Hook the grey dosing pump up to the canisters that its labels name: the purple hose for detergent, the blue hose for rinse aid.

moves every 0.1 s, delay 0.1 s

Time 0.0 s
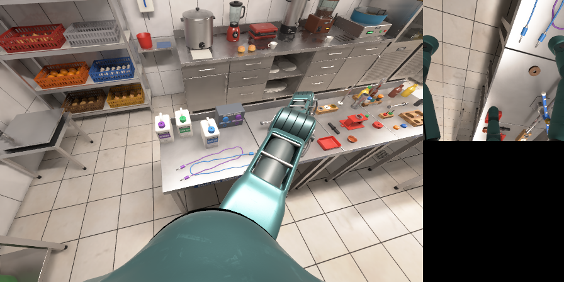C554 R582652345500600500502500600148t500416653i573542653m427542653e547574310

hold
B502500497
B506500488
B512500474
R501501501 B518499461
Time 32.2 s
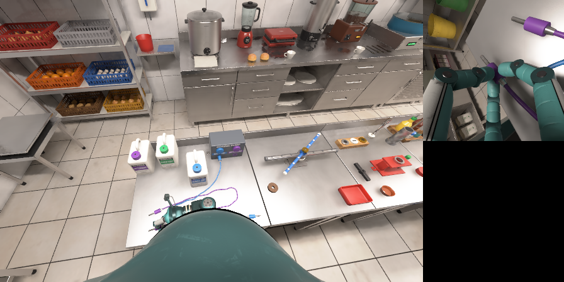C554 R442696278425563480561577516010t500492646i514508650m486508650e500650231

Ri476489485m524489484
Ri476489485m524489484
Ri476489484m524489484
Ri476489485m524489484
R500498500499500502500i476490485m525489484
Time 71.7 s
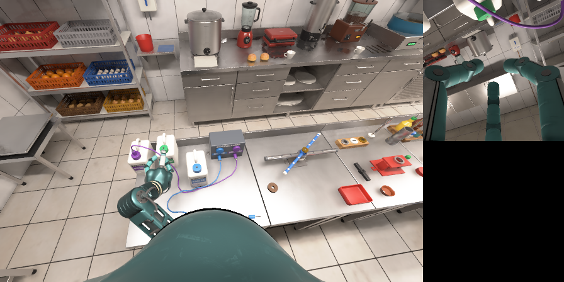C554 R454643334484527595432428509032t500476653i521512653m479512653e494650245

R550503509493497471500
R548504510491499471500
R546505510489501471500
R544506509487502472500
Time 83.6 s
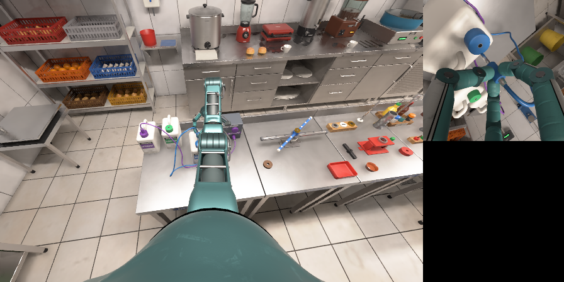C554 R485649371451581468433441455010t500492648i514508651m486508651e501602317

R501502497i471490481m528491482
R501503497i471490481m528491482
R502504497499500500500i471490481m528491482
R502504498i471490481m528491482
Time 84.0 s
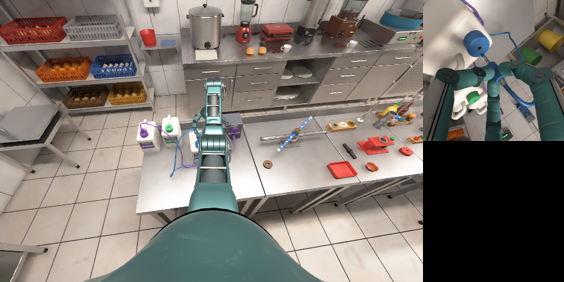C554 R485650370450580467434440455010t500492648i514508651m486508651e501604316

R501505498i471490481m528491482
R500505499t500503499i471490481m528491482
R500505500i471490481m528491482
R500505500i471490481m528491482
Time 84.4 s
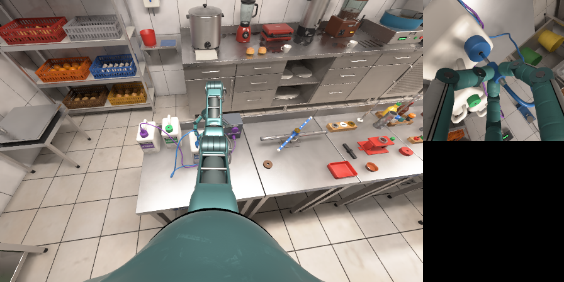C554 R486652370450580467434440455010t500492648i514508651m486508651e501605316

R500505500i471490481m528491482
R500505500t500503498i471490481m528491482
R500505499i471490480m528491482
R500505499i471490481m528491482
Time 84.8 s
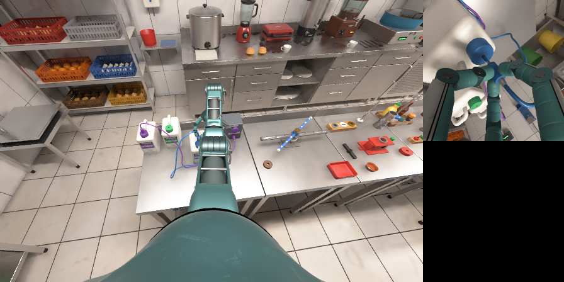C554 R486655370450580467434440455010t500492648i514508651m486508651e501605315

R500505500t500503499i471490481m528492483
R500506500i472491481m527492483
R501506500i471491481m528492483
R500507500i471491481m528492482
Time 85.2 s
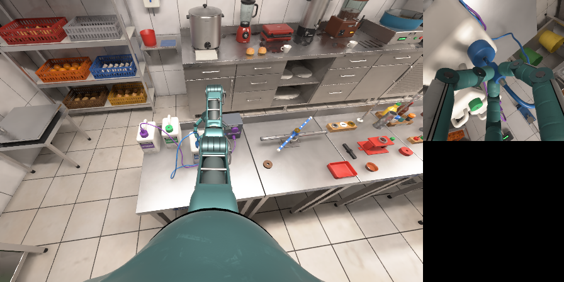C554 R486656370450580467434440455010t500492648i514508651m486508651e501605316

R500508500t500502499i472491482m528492483
Ri472491482m528492483
Ri472491482m528492483
Ri472491482m528492483
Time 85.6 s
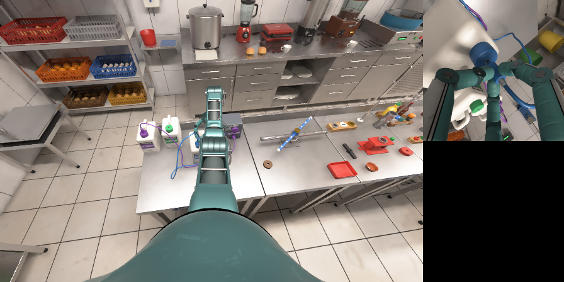C554 R486657370450580467434440455010t500492648i514508651m486508651e501605315

Ri472491482m528492483
Rt500501500i473492483m526493484
R500501500t500498501i476494486m524495487
Ri483493490m517494491
R500500500t500499500i492498497m508499497
Rt500501500i499500500m500500501
